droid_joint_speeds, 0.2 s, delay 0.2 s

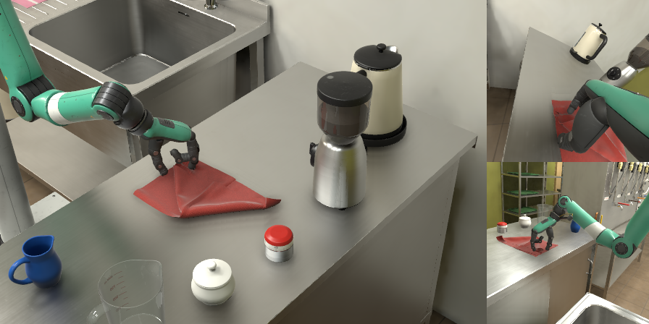R joints -1 14 103 31 -93 -48, 617 129 922, 1 2 -100, 54 84 2, 31, tips 22 23 153, 22 94 155, 9 55 93. Camera 1729 -768 2027, -55 56 -61, 73 68 -4

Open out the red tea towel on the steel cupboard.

[-0.10, 0.07, -0.08, -0.06, 0.04, 0.07, 0.37, 0.000, -0.087, -0.010, -0.005, 0.069, 0.000, 0.000, 0.000, 0.000]
